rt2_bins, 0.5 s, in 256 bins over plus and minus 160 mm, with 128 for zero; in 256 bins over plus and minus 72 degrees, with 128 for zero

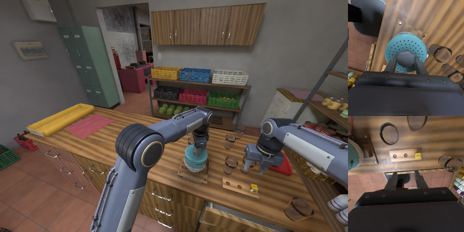R 400 -288 205, 0 0 -100, -18 -98 0, 46. L 505 -55 173, 1 0 -100, 99 17 1, 46. Base. Camera 62 10 667, 83 11 -54, 13 -99 0

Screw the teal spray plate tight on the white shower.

0 128 128 128 128 128 128 147 128 128 128 128 128 27 171 128 128 128
